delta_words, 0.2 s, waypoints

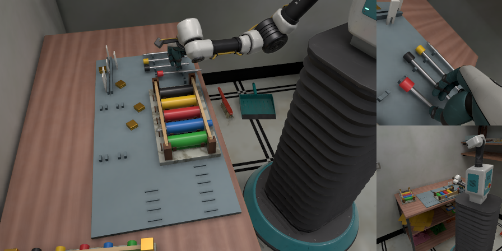R -53 734 1003, 0 100 0, -39 0 92, 17, tips 15 31 125, 24 63 125, 6 63 125, -10 40 66, -21 39 60. Base. Camera 1621, -1 73 68, 100 1 0

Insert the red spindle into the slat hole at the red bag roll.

R right 4 down 1 away 1 cw 6t500499500i500500500m500500500r500500500l500500500 B500500500
